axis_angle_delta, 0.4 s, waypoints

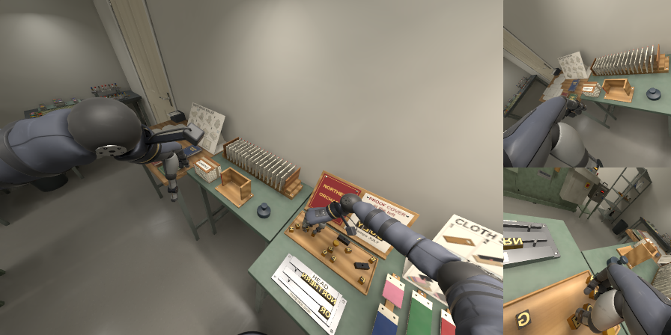R 496 -306 920, -1 0 -100, 24 97 0, 14, tips 15 26 124, 15 68 126, 6 43 74, -10 40 66, -21 39 59. L 458 144 1320, 0 0 -100, -100 0 0, 96, tips 15 12 123, 21 -106 124, 4 -106 125, -13 -107 122, -28 -104 102. Base. Camera 135 -8 1616, 76 -7 -65, -10 -100 0

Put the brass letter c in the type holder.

right position: 3.2 -0.5 -0.8; rotation: -0.06 -0.09 -0.99 6.5; gripper: 1.5; thumb: 0.0 0.1 0.0; index: 0.1 -0.1 0.0; middle: 0.0 0.0 -0.1; ring: 0.0 0.0 0.0; little: 0.0 0.0 0.0
left position: 0.0 0.1 0.0
base: 0.0 0.0 0.0
